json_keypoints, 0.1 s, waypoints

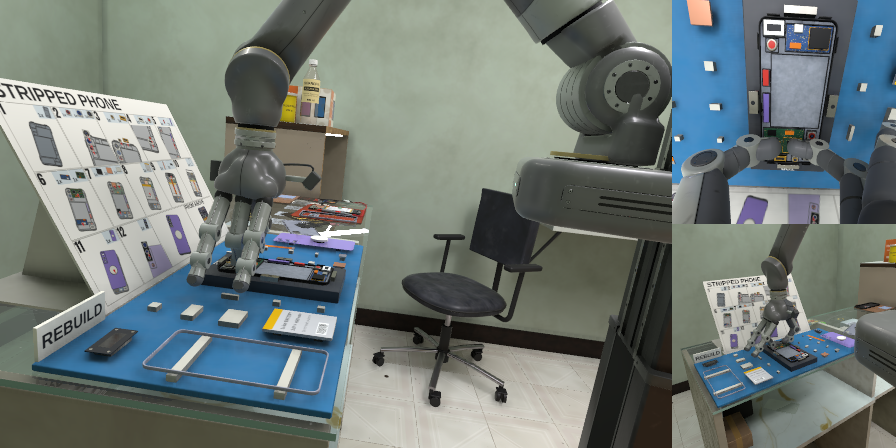R 535 204 33, 0 1 -100, -26 97 0, 7, tips 0 -16 156, 30 122 159, 0 14 159, -30 122 159. Base. Camera 192 749 240, 34 -92 -21, -93 -37 10
{"arm": {"points": [534.5, 203.1, 152.9, 538.1, 190.8, 32.8, 531.2, 216.5, 32.9], "thumb": [0.0, -15.9, 156.2], "index": [30.3, 122.4, 159.2], "middle": [0.0, 14.0, 159.1], "ring": [-30.3, 122.3, 159.0]}, "base": [0.0, 0.0, 0.000]}

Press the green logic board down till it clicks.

{"arm": {"points": [527.4, 195.9, 162.7, 534.1, 179.7, 42.7, 520.9, 212.8, 42.8], "thumb": [0.0, -20.4, 158.1], "index": [30.3, 126.0, 155.5], "middle": [0.0, 17.2, 160.1], "ring": [-30.3, 124.6, 157.0]}, "base": [0.0, 0.0, -0.001]}
